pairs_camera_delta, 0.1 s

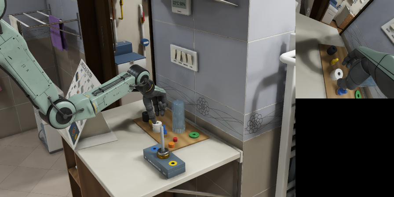R 40 76 1531, 22 92 33, 35 -39 85, 52, tips 20 20 149, 30 91 150, 8 92 150, -13 48 80. Base. Camera 753, -7 -92 -39

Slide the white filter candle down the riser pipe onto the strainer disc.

position x=+0 y=+4 z=+2 rotation rx=+0.1 ry=+0.1 rz=+0.1 grip=-1 thumb thumb_x=+0 thumb_y=+0 thumb_z=+0 index index_x=+0 index_y=+0 index_z=+0 middle middle_x=+0 middle_y=-1 middle_z=+0 ring ring_x=+0 ring_y=+0 ring_z=+0 | base forward=+0 left=+0 turn_left=+0.0
